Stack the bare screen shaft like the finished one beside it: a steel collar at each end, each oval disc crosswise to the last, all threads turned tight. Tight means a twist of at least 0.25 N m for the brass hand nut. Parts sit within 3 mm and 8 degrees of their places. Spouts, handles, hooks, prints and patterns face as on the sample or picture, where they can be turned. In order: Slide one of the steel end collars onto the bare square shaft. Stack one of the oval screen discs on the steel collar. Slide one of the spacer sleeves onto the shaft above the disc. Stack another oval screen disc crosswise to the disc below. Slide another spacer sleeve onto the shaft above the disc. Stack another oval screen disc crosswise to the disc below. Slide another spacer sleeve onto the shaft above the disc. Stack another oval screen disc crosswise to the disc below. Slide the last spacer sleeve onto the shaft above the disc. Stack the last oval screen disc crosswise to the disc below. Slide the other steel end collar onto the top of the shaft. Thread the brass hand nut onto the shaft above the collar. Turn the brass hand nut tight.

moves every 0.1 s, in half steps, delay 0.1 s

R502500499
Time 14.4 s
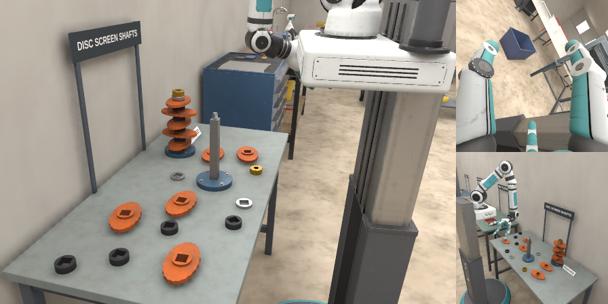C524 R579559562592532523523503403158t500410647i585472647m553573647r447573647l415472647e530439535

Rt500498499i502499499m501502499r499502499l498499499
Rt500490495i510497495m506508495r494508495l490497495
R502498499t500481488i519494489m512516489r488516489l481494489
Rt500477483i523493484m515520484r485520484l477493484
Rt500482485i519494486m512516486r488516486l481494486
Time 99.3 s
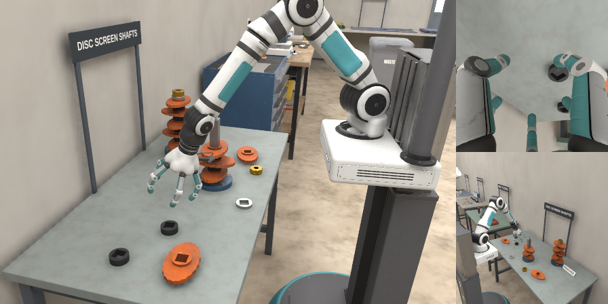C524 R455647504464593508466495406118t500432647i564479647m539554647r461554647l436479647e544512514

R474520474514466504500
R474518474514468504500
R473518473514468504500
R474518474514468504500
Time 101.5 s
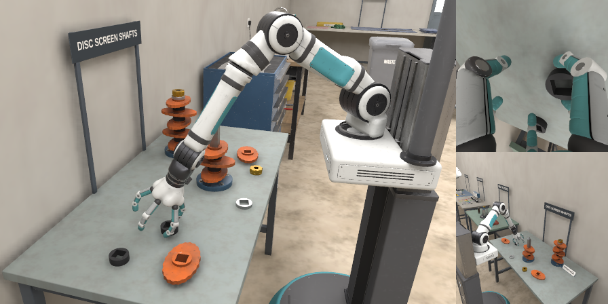C524 R445666494456590507511514402111t500436647i561480647m537551647r463551647l440480647e532529506

R506500501i499500500m500500499r500500499l500499500
R507498499t500502500i496501500m498497500r502497500l503501500
R507500499t500503500m498497500r503497500l504501500
R507500502t500505500i496502500m497496500r503496500l505502500
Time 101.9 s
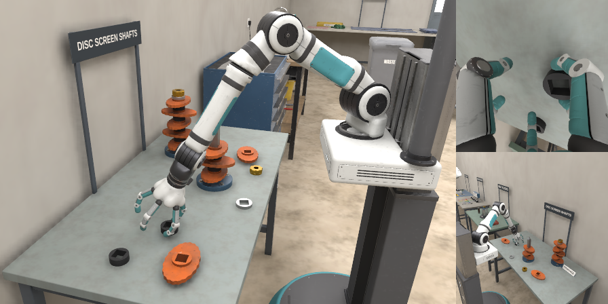C524 R445667493456590507511514402104t500438647i557481647m535548646r465548647l443481647e532529506

R507500502i496502500m497496500r503496500l505502500
R507500502t500505500i496502500m501500500r503496500l505502500
R506500501t500505500i501500500m501500500
Rt500502500i497502500m499497500r502497500l503501500
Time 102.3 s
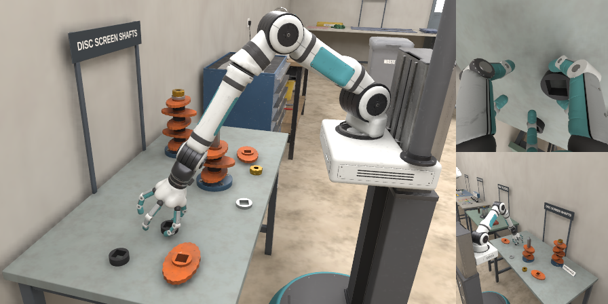C524 R446667493456590507511514402095t500443647i553482647m532546647r468544647l449483647e532528506

Rt500509498i486506497m491486497r508488497l514504497
Rt500517496i473510493m484476494r515479493l525508493
Rt500518495i472511492m484475492r516479492l525508492
Rt500494501i505503501m505501501r494509502l489497502
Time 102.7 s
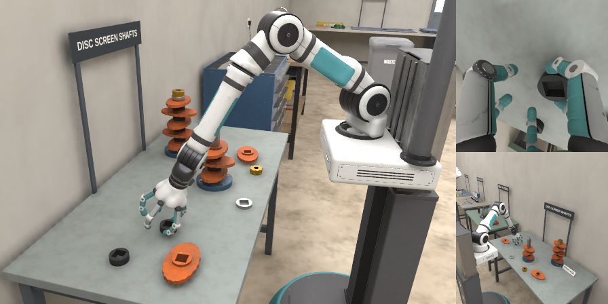C524 R447667493456590507511514402075t500454645i545481646m524542645r476533644l461487644e532528506

Ri512503503m514503503
R501494502i516504503m518504503r487517505
R504476505500498500500i509504501m510502501
R506454511500494500500i506506500m507499500
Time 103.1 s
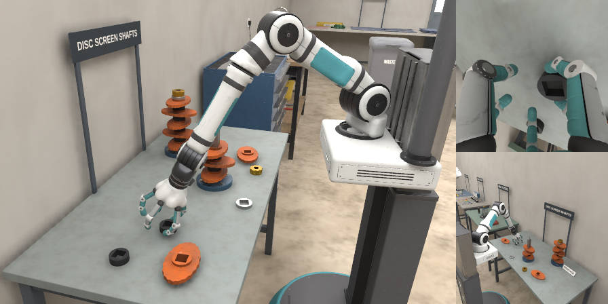C524 R446667493456590507511514402086t500449646i550480647m530544647r472539646l454485646e532528506

R514430530500492500500i502507499m504497500
R522416549502494499500m502496500
R526412561i497505499m499495499
R528414567502498496500i495505499m498494499
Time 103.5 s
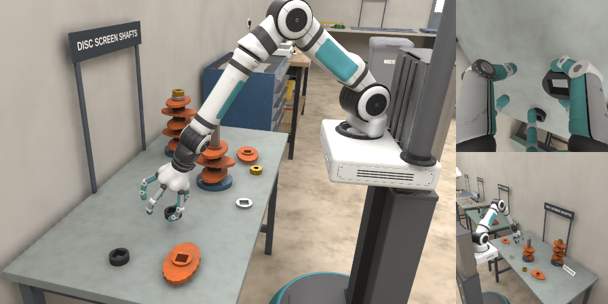C524 R449654499456590506516514402092t500448646i557483647m536547647r470542646l451484646e539518511

R528416570i494505499m497493499
R529418571500500497500i493505499m497493499
R530422573i493505499m497492499
R530422573502502496500i492505499m498491499
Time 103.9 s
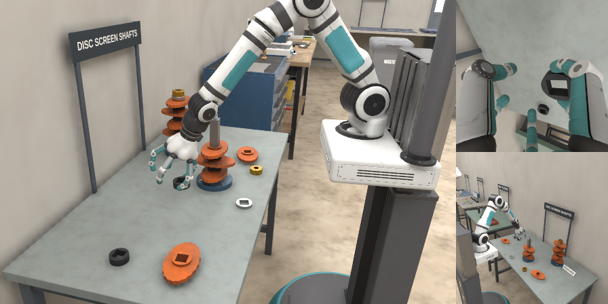C524 R454638512457590506517514403091t500448646i555484646m534546647r470542646l451484646e551506520

R530420576i493505500m498491500
R529420574500502497500i493506500m499491500
R530422576500504497500i493506500m499491500
R530422576m500490499
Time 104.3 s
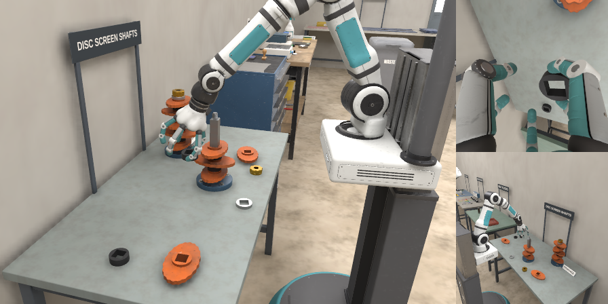C524 R461619529459591507516514402089t500448646i551482647m530544647r470542646l451484646e565497526

R531422577500504497500i494507499
R533426579500506497500i495508499
R535434582500506497500i495509499m501490499
R539442587499506498500
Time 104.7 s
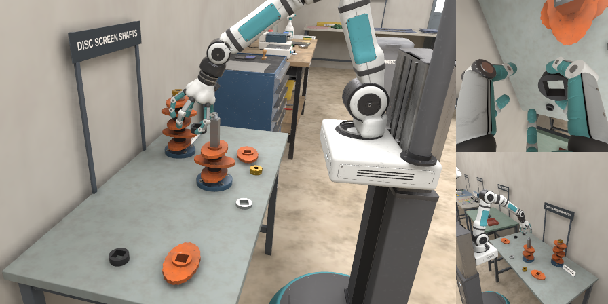C524 R467603546461592508513514402088t500448646i549482647m530544647r470542646l451484646e578492530

R544458593498510501500i495510499m501489499
R547474593498510501500
R540490575498508501500
R527500550500508500500i496511499m502488498
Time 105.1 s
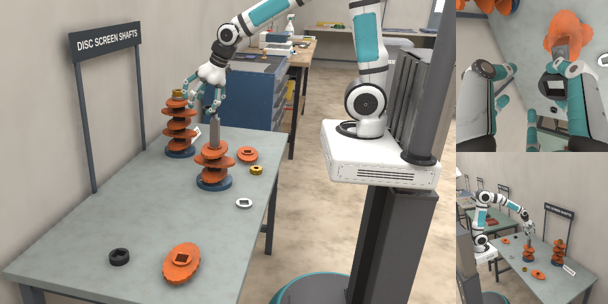C524 R476594565461592509507512401088t500448646i549482647m530544647r470542646l451484646e587491532

R513502526
R505500509
Ri495512498
R503498500m503487498
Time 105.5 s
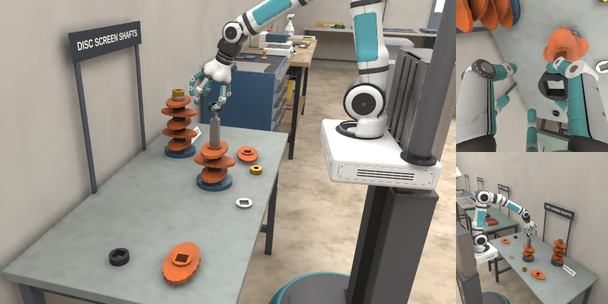C524 R480594572462592510504512401088t500448646i550482647m530543646r470542646l451484646e588490533

Ri495513498
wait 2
R503498500i494513498
Rm503486498
Rm503485499
Ri493514498
hold
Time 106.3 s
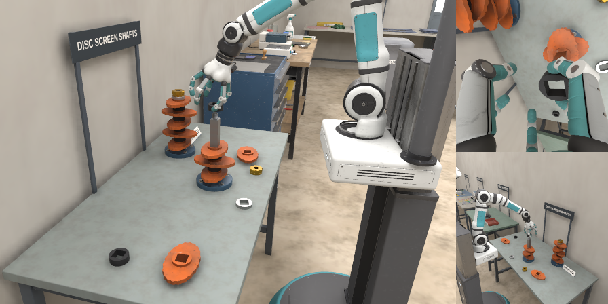C524 R480594572462592510504512401089t500448646i550483647m530544646r470542646l451484646e588490532

Rm502484498
R500504500500500503500
R500516500500498503500m502483498
R501528502500498503500
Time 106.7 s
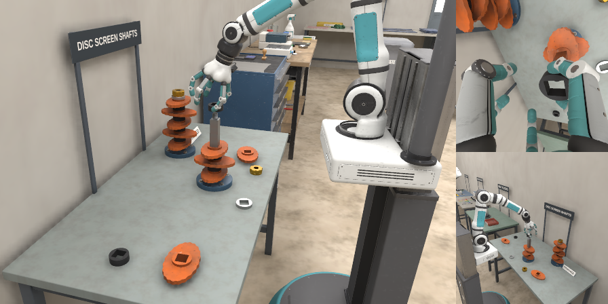C524 R480594572461592510504512401089t500448646i551483647m531544647r470542646l451484646e588490532

R501534502i492515497m502482497
R501536502
R503536500m502482497
R500536500499500496500m502482497
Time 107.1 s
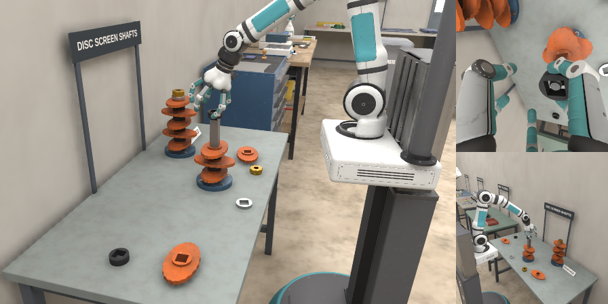C524 R479602572460591510504512401089t500448646i550483647m531544647r470542646l451484646e585491534

R498538501496500485500i492516498
R494536502493500475500m502481497
R493534503492500468500i491516497
R494530502491500466500
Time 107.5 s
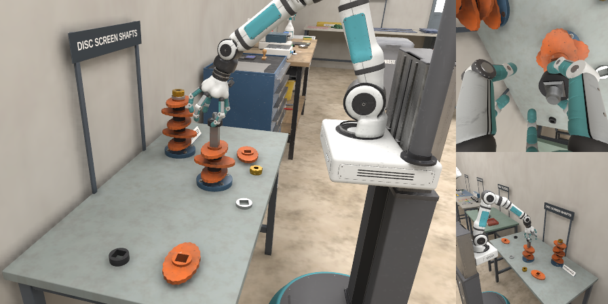C524 R479610572469595507506509401089t500448646i550483647m531544647r470542646l451484646e577493537

R494530502491500466500i491517497
R496530501491500466500m502480496
R496530501492500465500
R497532503492500465500
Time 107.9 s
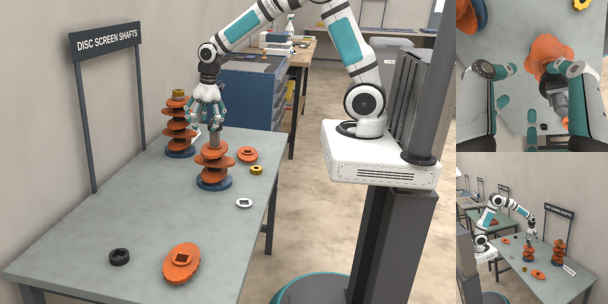C524 R478617572495600500507501400089t500448646i550483646m530543647r470542646l451484646e562500542

R498534501491500466500i491518497
R498538501491500469500m502480497
R498544501493500472500m502479497
R501548502495500478500
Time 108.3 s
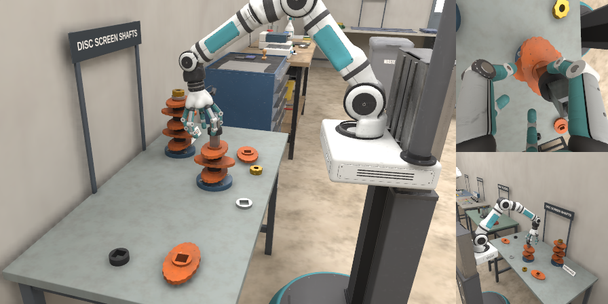C524 R478624572520598494506493400088t500448646i550483646m530543646r470542646l451484646e548511546

R501548502
R500542500t500497500i494518498m505482498r498503500l496498500
R502528499t500493500i498516498m507485498r496506500l493497500
R500514500t500490500i502515499m510489499r494509500l490497500
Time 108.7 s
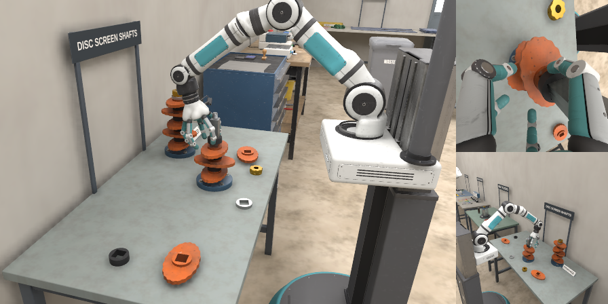C524 R478634572530595492505490401089t500447646i551483646m531544646r469542646l450484646e540519549

R497506503500500500500t500489500i507514499m513493499r493510500l489497500
R494502502t500489500i512511500m516498500r493510500l489496500
R490498503t500489500i514508500m516502500r493510500l489496500
R493496503t500491500i514506499m515504499r494508500l491497500
